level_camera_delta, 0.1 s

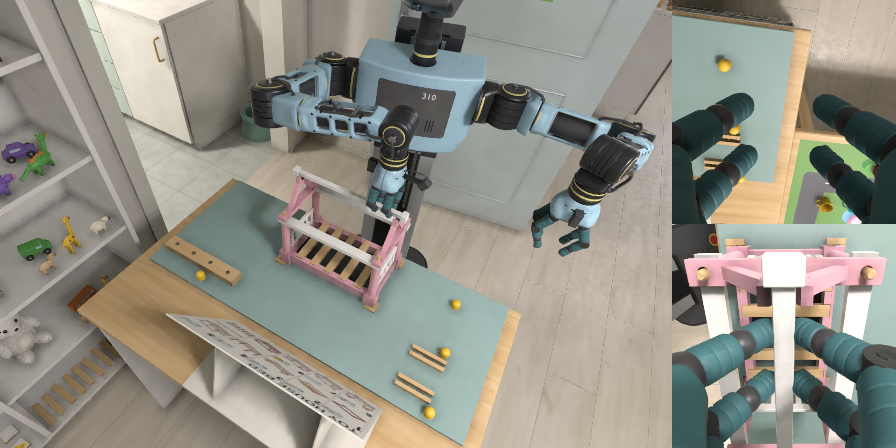R 146 672 669, 1 100 0, -51 0 -86, 5, tips 19 -11 130, 19 10 130, -19 10 130, -19 -11 130. L 493 642 557, 0 100 0, 92 0 -40, 34, tips 18 25 131, 19 -25 131, -19 -25 131, -19 25 131. Base. Camera 961, 4 74 67, 100 -5 0

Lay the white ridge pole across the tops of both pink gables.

R500505500500500500495t500526484i500461469m500462471r500538472 L500500500500500500501i500500500m500500500r500499500 B500500500
